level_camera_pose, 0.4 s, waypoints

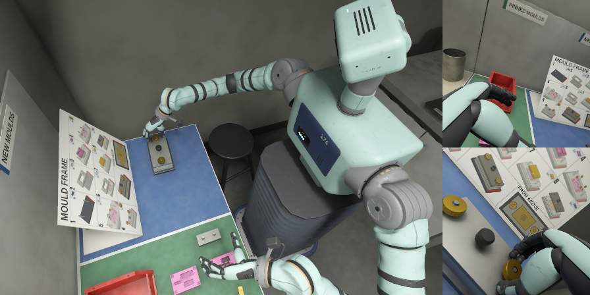R -239 817 639, 1 100 2, -93 2 -37, 35, tips 13 16 104, 20 63 105, 5 62 105. L 21 653 159, -49 44 75, 79 -15 60, 81, tips 13 10 103, 18 -89 104, 3 -89 105. Base. Camera 1682, 4 81 59, 100 -4 0
R440704410501600502407502463035t500500500i500500500m500500500 L505663290451544575579485560081t500500500i500500500m500500500 B500500500

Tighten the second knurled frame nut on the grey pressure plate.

R440704410500600501471501404035m500501500
